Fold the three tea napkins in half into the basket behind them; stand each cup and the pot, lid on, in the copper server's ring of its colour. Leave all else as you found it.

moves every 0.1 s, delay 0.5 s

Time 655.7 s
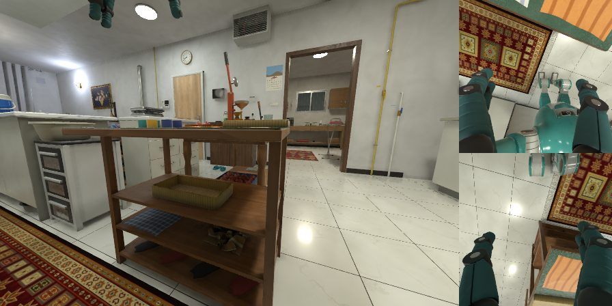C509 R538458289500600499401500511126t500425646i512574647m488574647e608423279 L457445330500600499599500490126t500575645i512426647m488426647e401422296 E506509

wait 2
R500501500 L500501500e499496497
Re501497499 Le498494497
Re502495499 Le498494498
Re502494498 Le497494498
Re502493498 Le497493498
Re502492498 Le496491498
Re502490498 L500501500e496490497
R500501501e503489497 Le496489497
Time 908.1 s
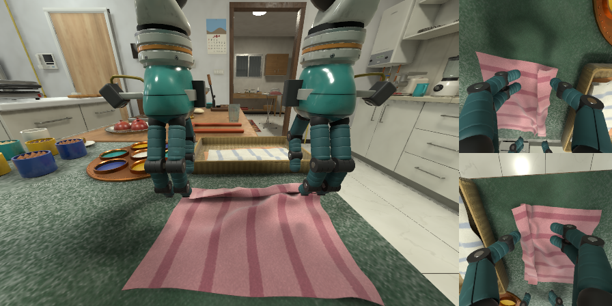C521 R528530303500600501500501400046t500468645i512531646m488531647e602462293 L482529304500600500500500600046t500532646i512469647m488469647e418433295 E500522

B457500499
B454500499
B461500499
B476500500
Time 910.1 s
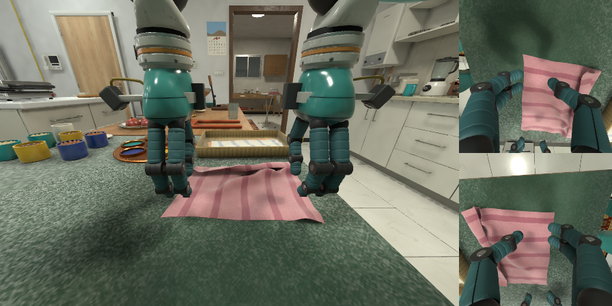C521 R527532302500600500500500400036t500473645i512526646m488526647e601464292 L480532304500600500499500600036t500527646i512474647m488474647e416436295 E500522

R500504497 L498505500
R500503498 L499503500i500495502m500495502
R500502499i500501500 L499502500i500497501m500497501
Rm500501500
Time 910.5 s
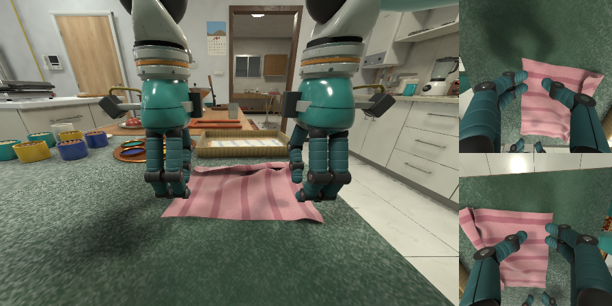C521 R527535300500600500500500400026t500478645i512522646m488522646e600466293 L478535304500600500499500600019t500518643i512481645m488481645e415437295 E500522

hold
hold
R500501500 L500501500
R500503500 L500502500
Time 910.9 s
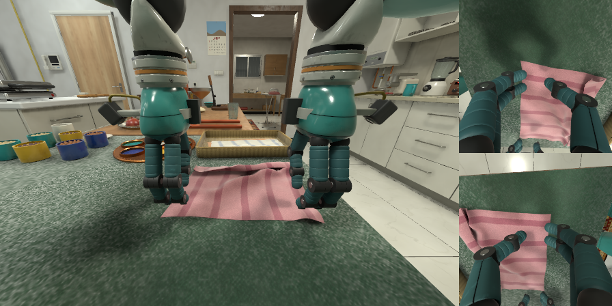C521 R527536299500600500500500400028t500477645i512523647m488522647e600467293 L478537304500600500499500600029t500523645i512478646m488478646e415438296 E500522

R500505501 L500504500
R500506501 L500506501
R500508501 L500508501
R500509501 L500508500
R500508501 L500508500
R500507501 L500507500
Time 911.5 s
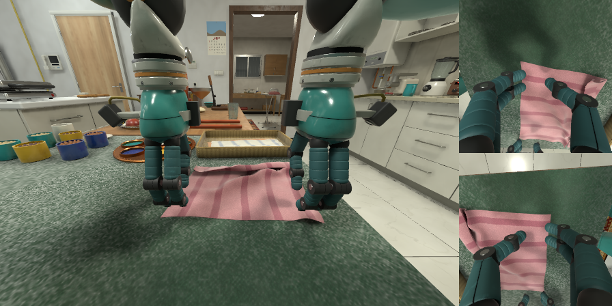C521 R527537299500600500500500400029t500476646i512523647m488523647e600467293 L478537304500600500499500600029t500524645i512477646m488477646e415439296 E500522

R500505501 L501505500
R500503501 L500504500
hold
hold
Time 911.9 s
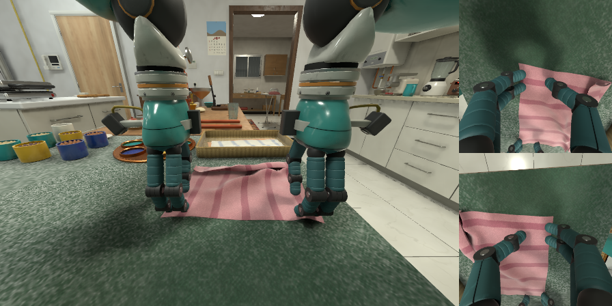C521 R527541300500600500500500400029t500476646i512523647m488523647e600469293 L478541304500600500499500600029t500524645i512477646m488477646e416441297 E500522

Rt500505500i500495500m500495500 Lt500496500i500504500m500504500
hold
Rt500505500
Rt500505500i500495500m500495500 Lt500501500i500505500m500505500
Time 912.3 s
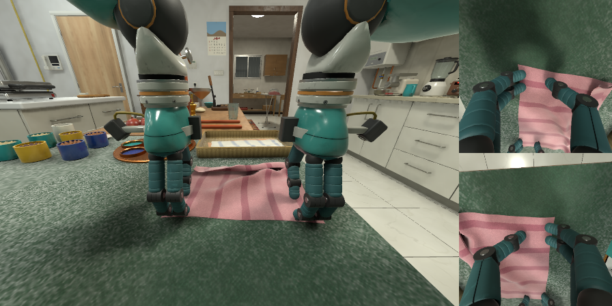C522 R528539298500600500499500400029t500476646i512522646m488523646e601466290 L478538303500600501500499600030t500524645i512477646m488477646e417438296 E500522

Rt500505500i500495500m500495500 Lm500504500
Rt500505500i500499500m500495500 Li500501500m500504500
Rt500505500m500494500 Li500499500m500505500
Rt500505500m500499500 Li500499500
Rt500505500 Lm500502500
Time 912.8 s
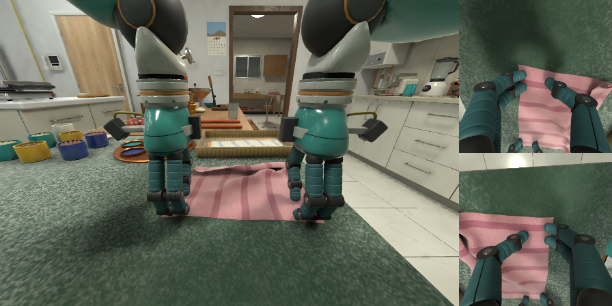C522 R527538297500600500499500400022t500481646i512521647m488521647e601466290 L478538303500600501500499600027t500523646i512478647m488480646e417438296 E500522

Rt500505500 Lt500487496i500509497m500510496
Rt500505500 Lt500475490i500519493m500519492
Rt500505500m500499500 L500504502t500467483i500526489m500526488
Rt500505500 Lt500475486i500522491m500521490
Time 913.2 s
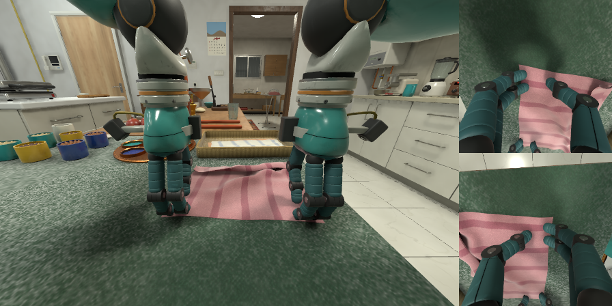C522 R527538297500600500500500400015t500487646i512520647m488520647e601466290 L478538302500600500500500600027t500525645i512478646m488482647e417438296 E500522

Rt500501499i500498499 Lt500483492i500514495m500517493
Rt500512493i500488496m500488496 Lt500484492i500513495
Rt500523485i500478492m500478492 Lt500483491i500514494m500517492
Rt500528480i500474489m500471488 Lt500482489i500515493m500519491
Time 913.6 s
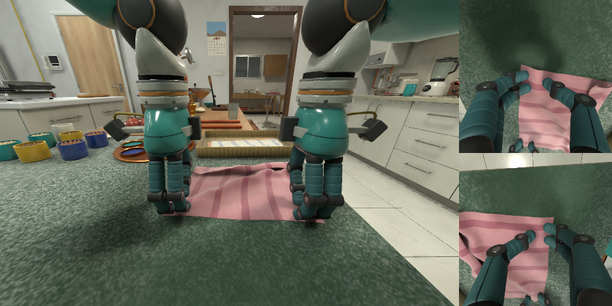C522 R527538298500600500500500400010t500493646i512520647m488521647e601466290 L478539302500600500500500600000t500509640i512490642m488494642e417439296 E500522

Rt500520485m500480491
Rt500490507i500502503m500502503 Lt500481489i500515493
Ri500502503 Lm500519490
Ri500500503m500501503 Li500515492
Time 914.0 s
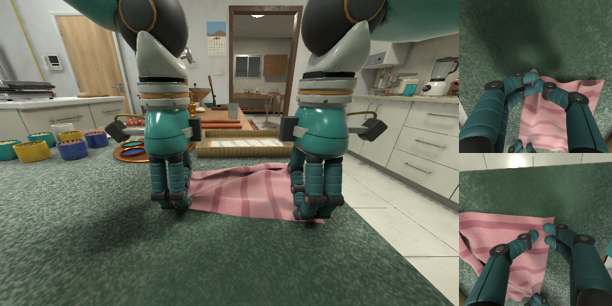C521 R527542300500600500500500400000t500502642i512514645m488517645e600470293 L478542305500600500499500600000t500505639i512496642m488496643e416442297 E500522

Rt500494504i500498501m500498501 Lt500480488i500516492m500520490
R500500500i500497501m500497501 L500500500
Ri500496501m500496501 Lm500520489
R500501501i500495500m500495500 Lt500479487i500517491m500520489
